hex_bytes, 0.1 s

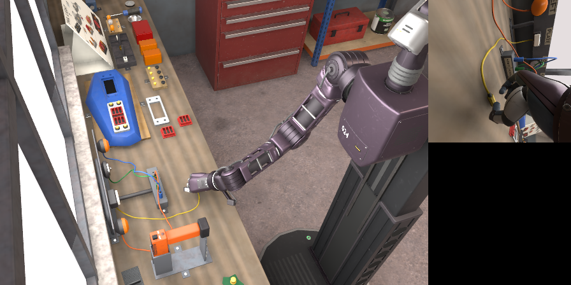R -24 1180 825, -15 79 60, -97 0 -24, 11, tips 14 23 90, 15 55 92, 6 36 62, -8 34 55, -18 33 50. Base. Camera 2039, 3 75 66, 100 -3 0

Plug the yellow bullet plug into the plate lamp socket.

8247FB832800800800DE5800800800800800800800800800800800800800800800800800800
